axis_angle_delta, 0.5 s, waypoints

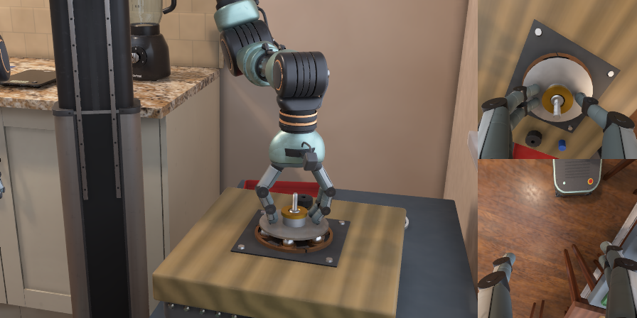R 478 -197 206, 0 0 -100, 0 100 0, 126, tips 0 -75 146, 12 74 147, -12 74 147. L 508 346 142, 0 0 -100, -3 -100 0, 54, tips 0 36 146, 12 -35 146, -12 -35 146. Base. Camera 1406 94 561, -93 16 -33, 17 99 1

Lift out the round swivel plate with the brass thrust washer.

right position: 0.0 0.0 0.0
left position: 0.0 0.1 -0.1; rotation: -0.96 0.23 0.17 0.1; gripper: 4.3; thumb: 0.0 -0.5 0.0; index: 0.0 0.5 0.0; middle: 0.0 0.5 0.0
base: 0.0 0.0 0.0
